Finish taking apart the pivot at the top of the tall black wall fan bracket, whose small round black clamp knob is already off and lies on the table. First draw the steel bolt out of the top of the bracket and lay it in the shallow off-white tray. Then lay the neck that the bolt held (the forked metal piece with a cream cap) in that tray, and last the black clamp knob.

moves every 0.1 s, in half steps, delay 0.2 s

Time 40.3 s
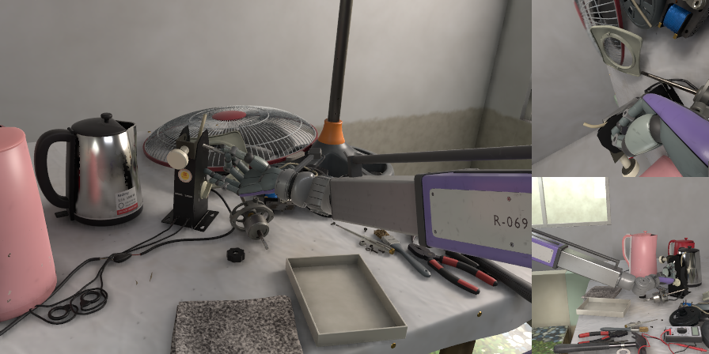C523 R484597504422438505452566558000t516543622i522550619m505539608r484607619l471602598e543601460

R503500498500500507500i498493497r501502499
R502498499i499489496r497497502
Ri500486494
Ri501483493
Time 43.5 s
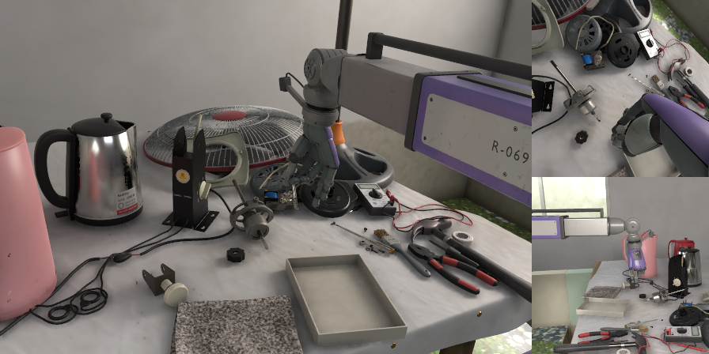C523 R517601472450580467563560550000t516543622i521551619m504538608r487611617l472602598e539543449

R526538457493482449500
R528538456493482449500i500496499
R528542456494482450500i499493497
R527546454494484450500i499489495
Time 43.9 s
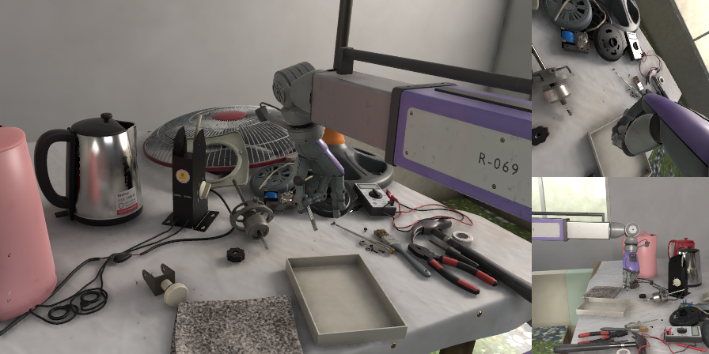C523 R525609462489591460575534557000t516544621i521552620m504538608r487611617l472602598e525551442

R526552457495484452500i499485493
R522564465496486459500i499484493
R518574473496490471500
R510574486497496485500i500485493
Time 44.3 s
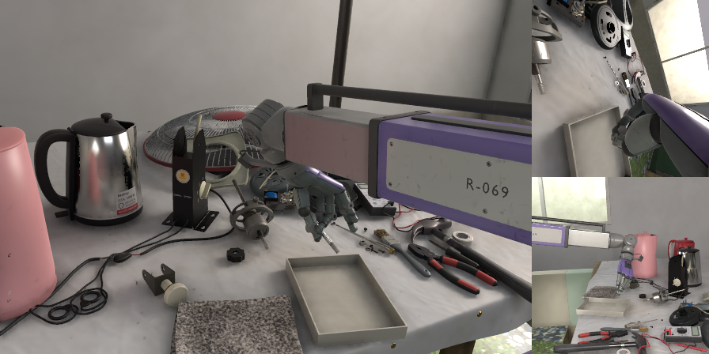C523 R532620454523588458576511564000t516543622i519549619m504537607r487611617l472602598e516566435

R504564495i500485492
R500546500i499487493
R502528499i499490495
R502512499i499493496
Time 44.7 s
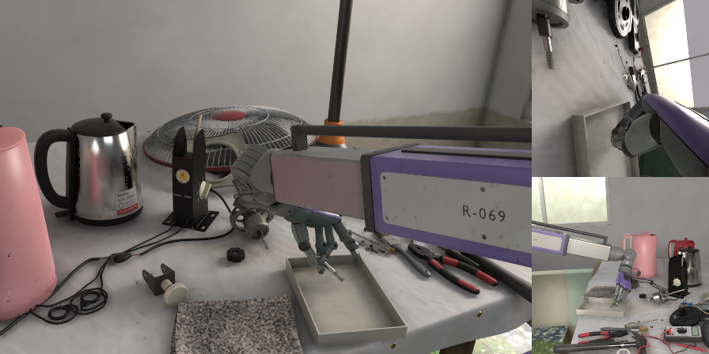C523 R533632453530585457575506565000t515541622i521547618m504537607r487611617l472602598e514577434

Ri498495497
Ri498496497
R502498499
Rt502510496i499499500
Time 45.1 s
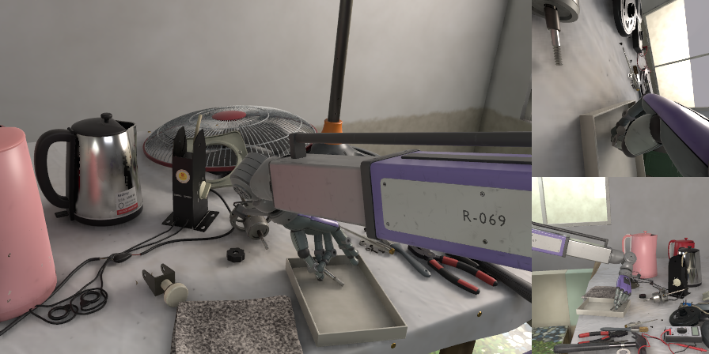C523 R533635452530585457575507565000t515542622i521549618m504537607r487611617l472602598e514581434

hold
Ri501498500
Ri501495498
Ri501492497
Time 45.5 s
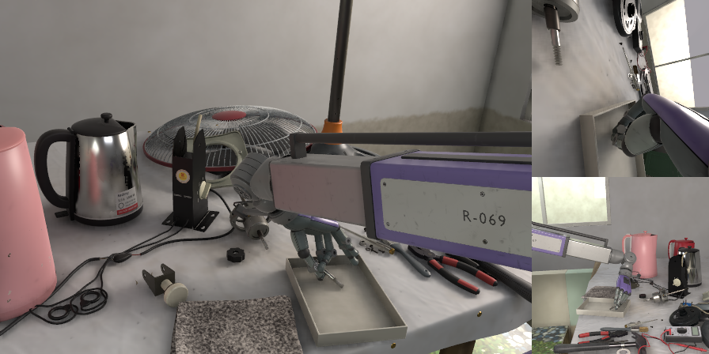C523 R533635452529586457575507565000t516543622i520551620m504538607r487611617l472602598e514581434

Ri500490495
Ri498489494
Ri497489494
Rt501506498i498494497
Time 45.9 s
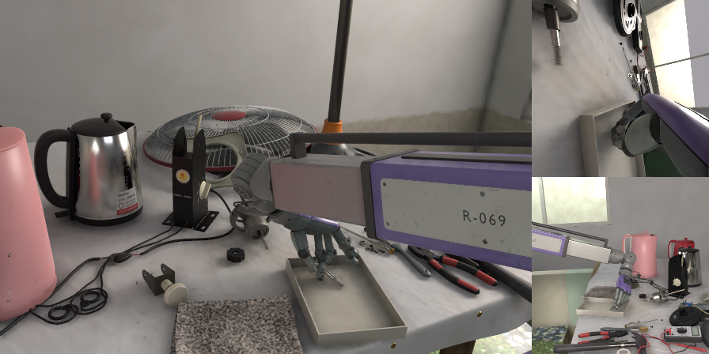C523 R533635452529586457575507565000t515542622i522549619m504538608r487611617l472602598e514581434

R502496499t500500499i503500501m500502502
Rt500498500i504503501m500503502
Rt499498500i502503501m500503502
R500496500t499496500i501506501m502510506r500498501
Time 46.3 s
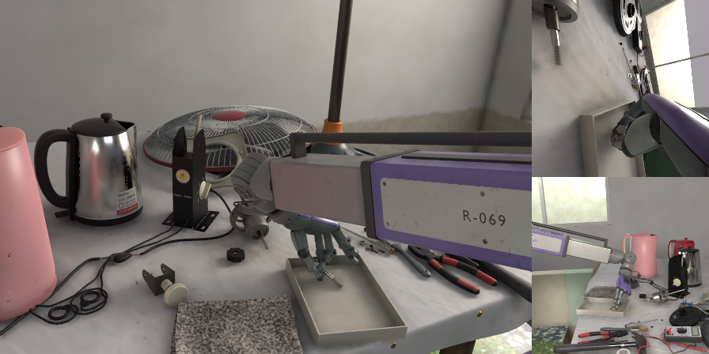C523 R533635452529586457575507565000t516541622i521550619m504537607r487611617l472602598e514581434

Rt499492500i501511503m502518511r501496502
Rt498488500i500514503m502522511r501496502
R503498500t499487500i499514502m500524509r501497501
R503488500t500488500i498512501m498522505r500498501
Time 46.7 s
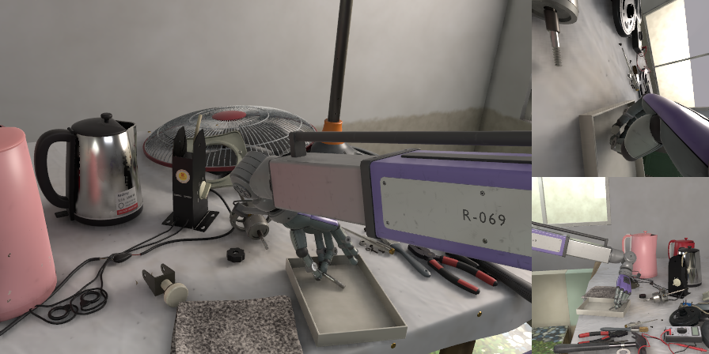C523 R533634452529586457575507565009t515534622i523561622m506554617r487608619l472602598e513580434

R502468499504500502500t500489500i499511500m498520503
R495448496505500504500t500489499i499510500m498517501
R480434492509500506500t500488500i500510500m499515501r500499500
R454438491513502508500t501492500i499508500
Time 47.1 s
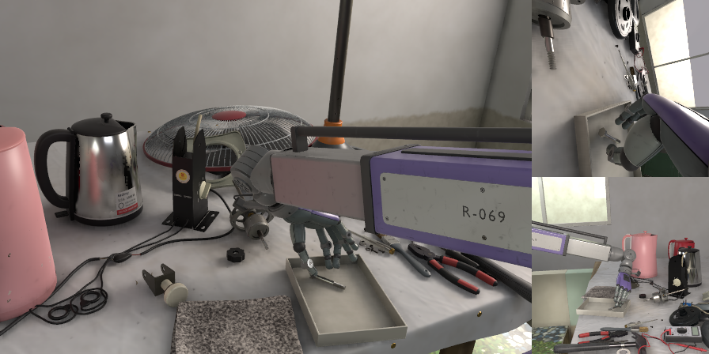C523 R533630452529586459575506565039t514521622i522574623m504577622r487606619l472602598e514578433

R425456484517504510500m500504500
R406474481518504512500
R396482480519502513500m500498500
R396486480518502515500m500497500
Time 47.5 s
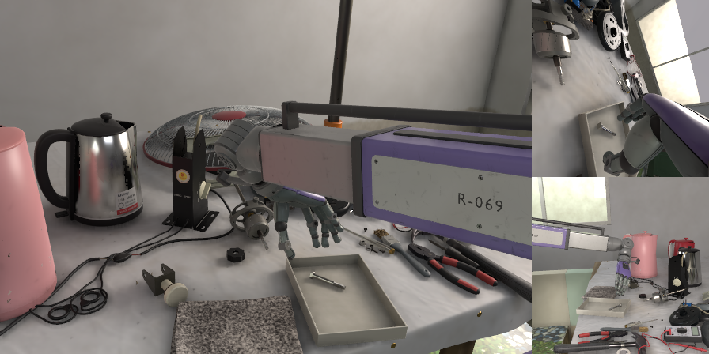C523 R521620450523592467576504565059t515512622i521583623m504588623r487605619l472602598e508567428

R395488479518502515500m500497500
R396486478518504512500m500497500
R397486479519504513500
R396488480518502515500
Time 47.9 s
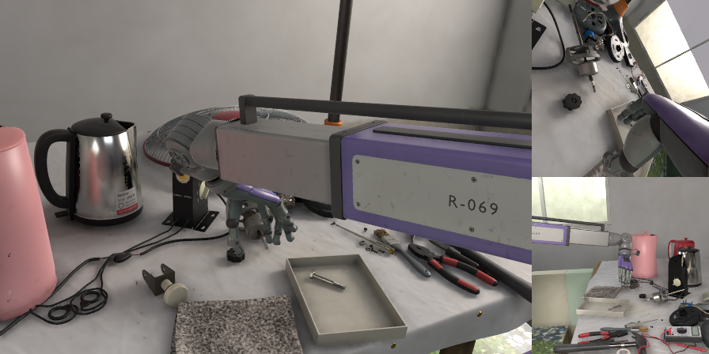C523 R496617446513597481577502564058t515512622i521584623m504585623r487605619l472602598e489563419

R396490480518502515500
R400498480516502513500
R409512481515502511500
R422520484511502509500
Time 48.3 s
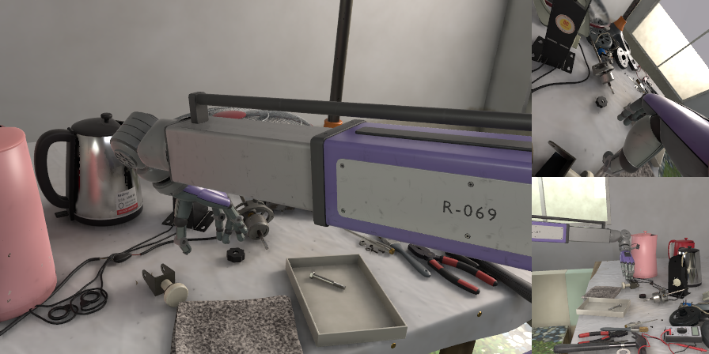C523 R474616443505600494578500562057t515512622i521584623m504584623r487605619l472602598e473561411

R443522489506502505500
R465518493503500505500
hold
R499500498501500502500
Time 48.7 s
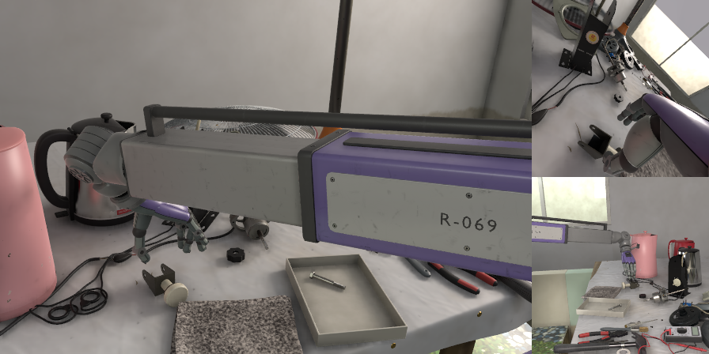C523 R461620441501600499579500562057t515512622i521584623m504584623r487605619l472602598e463565408

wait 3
Rt500498500i501502500
Rt500493501i501508500m501505501r500487503l500496502
Rt500485501i502515498m501512501r500459499l501477507
Rt500482500i502517497m502518500r502435477l506448498
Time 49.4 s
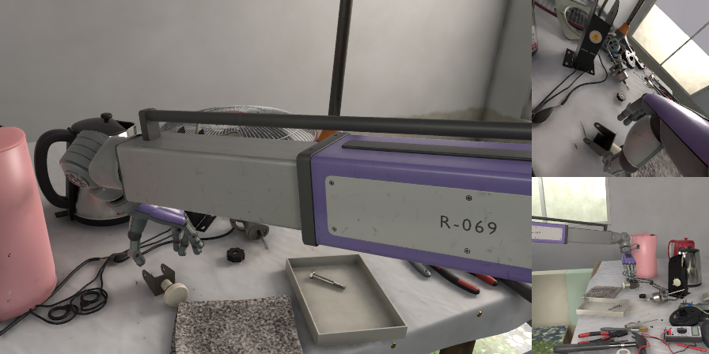C523 R460621441500600500579500562059t515511622i521585623m504584623r487605619l472602598e462566407

Rt500485499i502512497m502516499r504442460l509440478
Rr503467464l508455468
Rr501491481
Rr501497494l503494487
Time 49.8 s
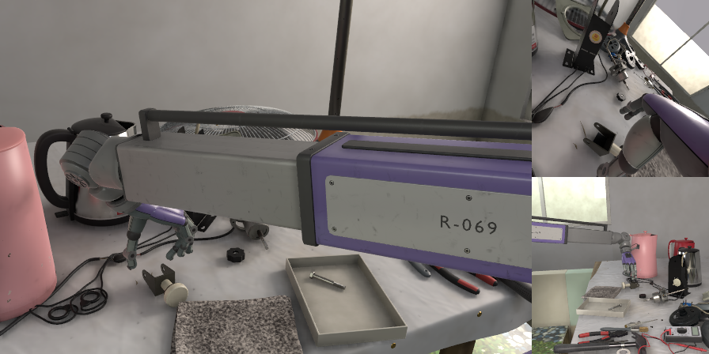C523 R460621441500600500579500562093t515492622i523602620m506602623r490537594l478544592e462566407

R503498500t500501500i500499500m500499500r501498494l502498494
R503514500t500504500i500496501m500495500
R501534502t500505500
R501548502t500505500m500495500r500500498
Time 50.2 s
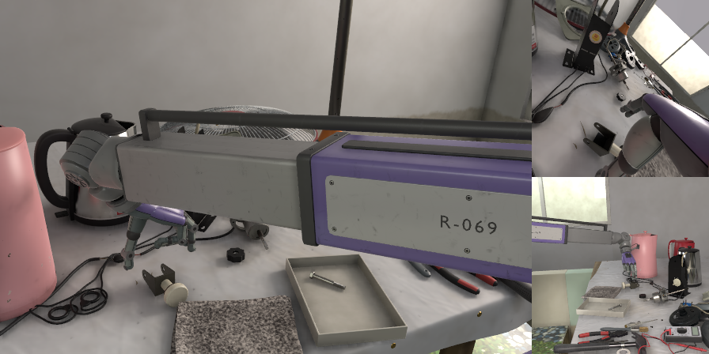C523 R460621441500600500579500562093t515490622i524603619m506604623r491532582l482532572e462566407

R501550502t500504500m500495500
R502542499t500505500i500498501m500495500
R502532499t500504500i500495502m500495500
R502518499t500505500i500501500m500495500
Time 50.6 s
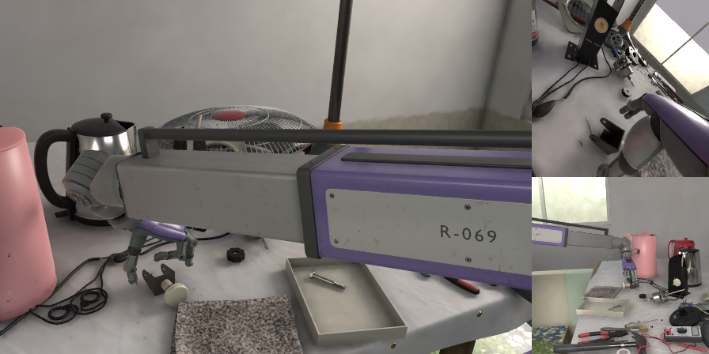C523 R460631441500600500579500562087t515497622i524599620m506597623r492531578l482532570e462576408

Rt500504500i500499500m500495500
Rt500504500i500497501m500495500
Rt500504500i500497501m500495500
Ri500499500m500495500
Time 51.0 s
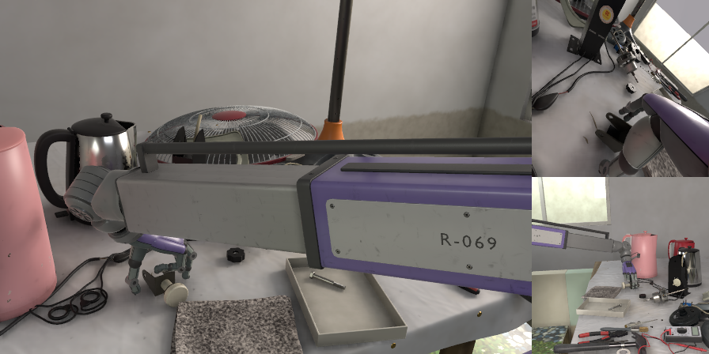C523 R460634441500600500579500562077t515502622i524597621m506591623r492531578l482532570e461578408

Rt500503500i500497501m500495500
Rt500503500i500496501m500495500
Ri500495501m500495500
Rt500503500i500495501m500495500
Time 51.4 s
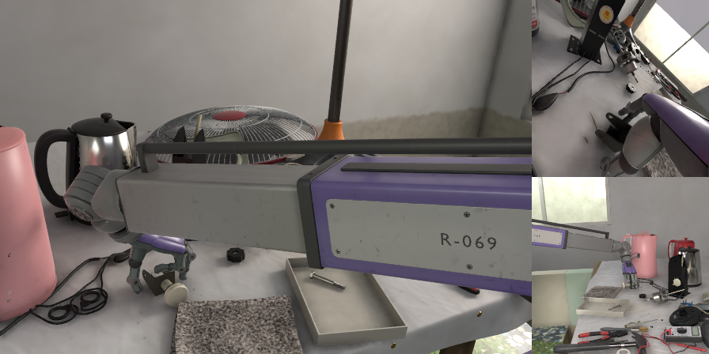C523 R460634441500600500579500562070t515505622i524595622m506586623r492531578l482532570e462578408

Ri500495501m500495500
Rt500503500i500495500m500495500
Rt500503500i500497500m500495500
Rt499503500i500497500m500495500
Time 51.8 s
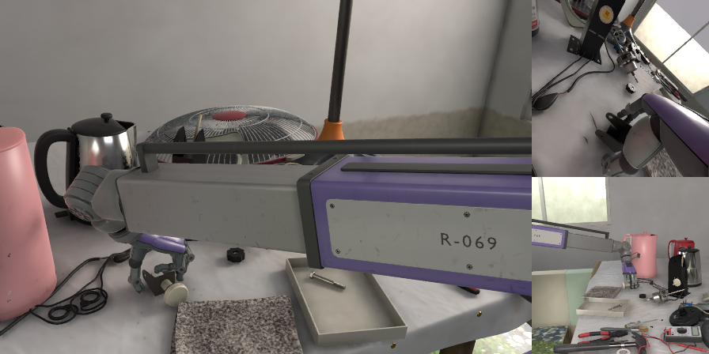C523 R460634441500600500579500562059t516509622i524587623m506579623r492531578l482532570e462578408

Rt499503500i500496500m500495500
Rt500504500i500496500m500495500
Rt500504500i500497500m500495500
Rt500504500i500496500m500495500
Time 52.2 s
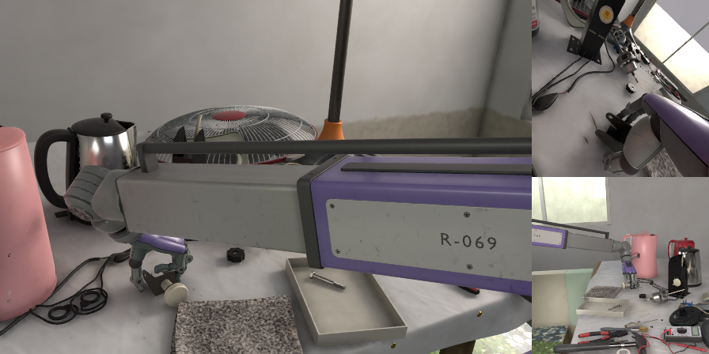C523 R460634441500600500579500562050t515513622i523583623m506573623r492531578l482532570e462578408

Rt500504500i500496500m500494500
Rm500494500
Rt500499500i500496500m500500499
Ri500495500
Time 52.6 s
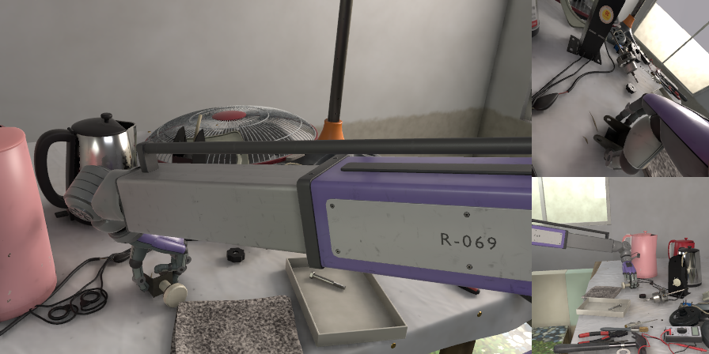C523 R460634441500600500579500562042t515516622i523578623m506568624r492531578l482532570e462578408

Ri500495500m500501499
Ri500494500
Ri500494500
Ri500494500
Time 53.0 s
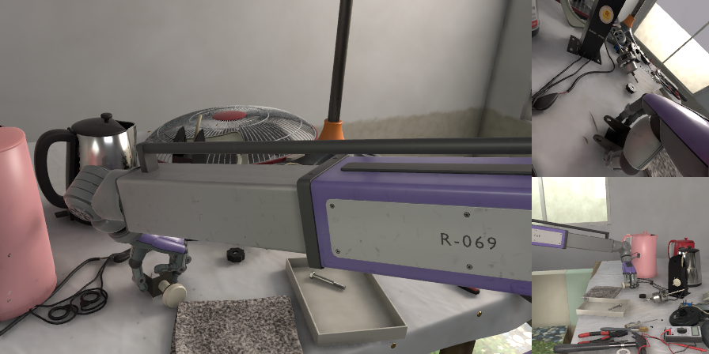C523 R460634441500600500579500562041t515515622i523573623m506569623r492531578l482532570e462578408

Ri500494500
Ri500494499
Rt500506499i500497499m500499499
Rt501518496i499494498m500494498r500499497l501500498
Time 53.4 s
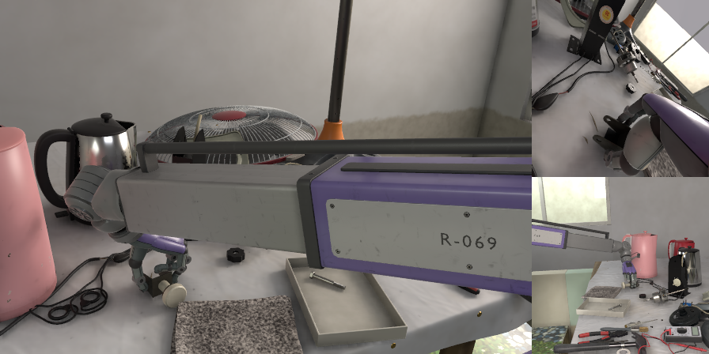C523 R460634441500600500579500562039t515515622i524567623m506569623r492531578l482532570e462578408

Rt502528492i498489497m500489496r500499496l501499496
Rt503530492i498485497m499487496r500499496l502499496
Rt503528492i498484496r500499496l502499496
R503478500i498483496r500499496l502500496
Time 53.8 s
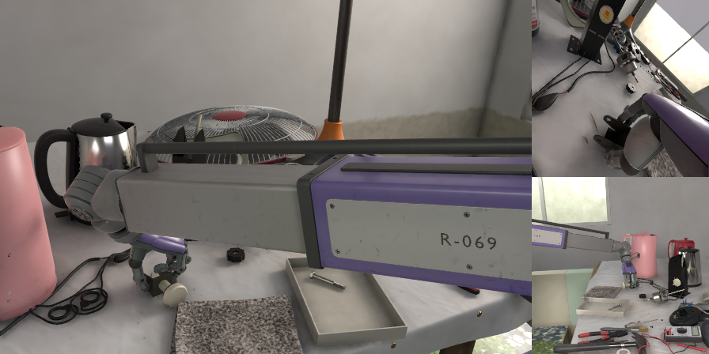C523 R460634441500600500579500562034t515518621i524567623m507568622r492531576l482531568e461578408

R503452500500502500500m500487495r500499496l501499496
R504428499500504500500i498484496r500499496l501499496
R510418498500506500500r500499496l500499496
R539428497500510500500r500499496
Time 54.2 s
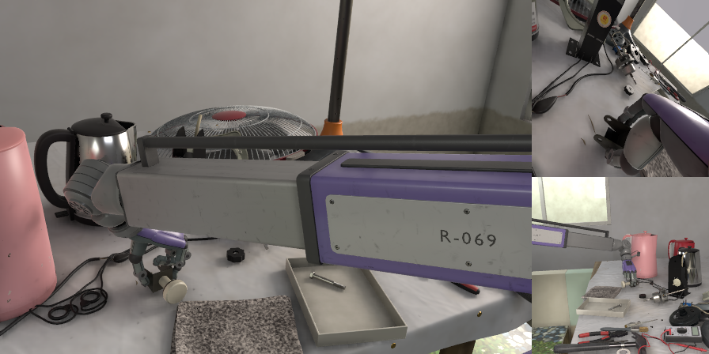C523 R460628441500600500579500561034t515518622i524566623m506567622r492529572l484530562e462571408

R575446491500516500500r500499496
R602470489500520500500r500499496l500501499
R612486489500522500500
R618494488499522498500
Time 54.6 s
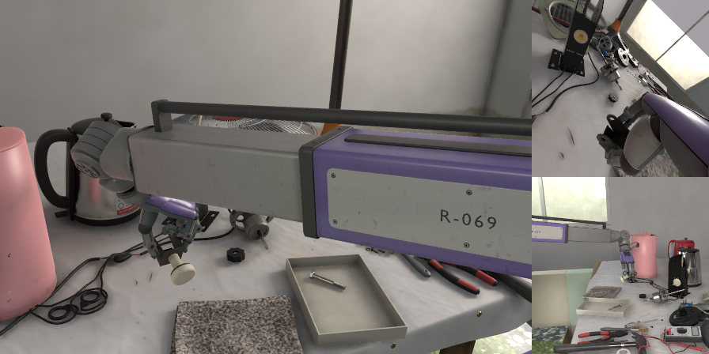C523 R470616440499600500584500554034t515518622i524566623m507567622r492528568l483530559e472561408

R620496486499522498500r500500497l501501499
R618496488499522498500
R620496489499524498500
R621496488499524498500
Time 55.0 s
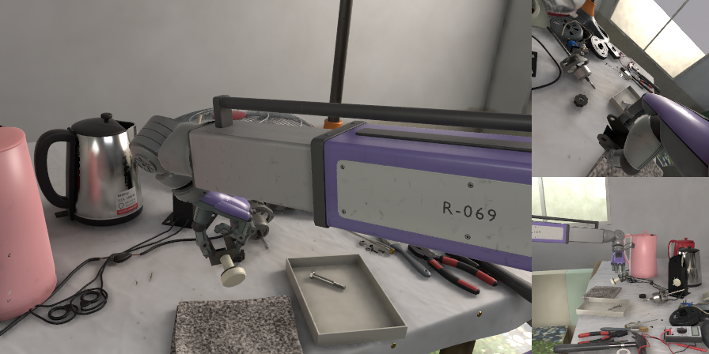C523 R494615437499600500592501540034t515518622i524566623m507567622r492528565l483531557e492560407

R618496488500522500500
R618500488502522499500
R615504490500522497500
R596524491499518498500
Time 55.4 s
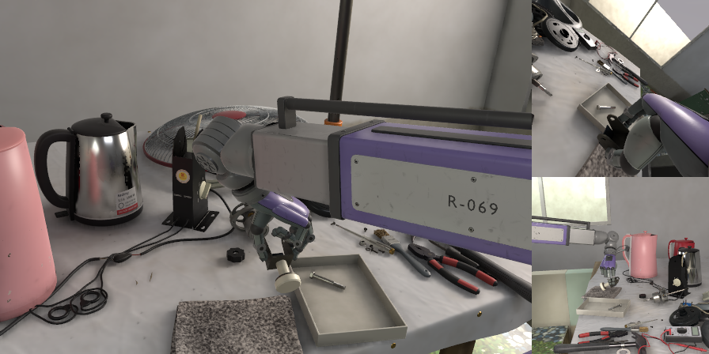C523 R518614435499600500597501525034t515518622i524566623m507567622r492528565l484531557e513560407

R569548493499514498500
R538566498
R514570500
R504558499
